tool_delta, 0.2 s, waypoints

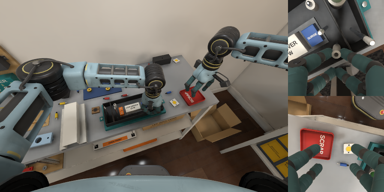R 231 416 327, 0 100 0, -86 0 -52, 47, tips 19 -32 131, 19 32 131, -19 32 131, -19 -32 131. L 33 505 272, 0 100 0, 98 0 -21, 8, tips 18 12 130, 19 -12 131, -19 -6 130, -19 6 130. Base. Head 0 55. Camera 1367, 0 82 57, 100 0 0

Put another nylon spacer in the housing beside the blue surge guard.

R500500500500500500501t500499500i500500500m500500500r500500500 L500499500500500500492t500496499i500507498m500505498r500495498 B500500500
